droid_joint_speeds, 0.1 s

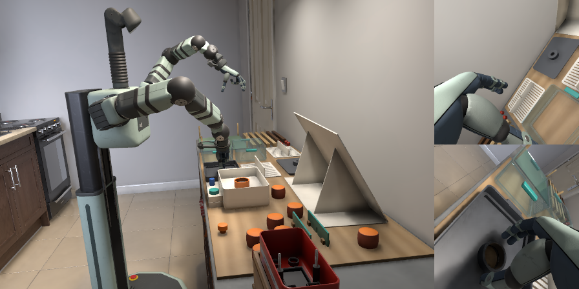R joints 108 18 51 100 16 -14 -91, 442 27 39, 0 0 -100, 1 100 0, 57, tips 13 4 105, 20 73 105, 5 74 105, -9 34 55. L joints 156 45 54 103 71 -17 -36, 498 261 351, 0 0 -100, -100 0 0, 81, tips 13 11 103, 20 -89 104, 6 -89 105, -8 -33 56. Torso joints 752. Base. Camera 553 -1310 462, -9 97 -23, 100 8 -6

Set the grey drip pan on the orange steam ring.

[-0.04, -0.02, -0.02, -0.04, -0.03, 0.00, -0.02, 0.32, 0.001, 0.009, 0.000, 0.000, 0.000, 0.000, 0.000, 0.000, 0.000, 0.000, 0.000, 0.000, 0.01, 0.00, 0.00, 0.01, 0.00, 0.00, 0.01, 0.00, 0.000, 0.000, 0.000, 0.000, 0.000, 0.000, 0.000, 0.000, 0.000, 0.000, 0.000, 0.000, 0.000, 0.000, 0.000, 0.00]
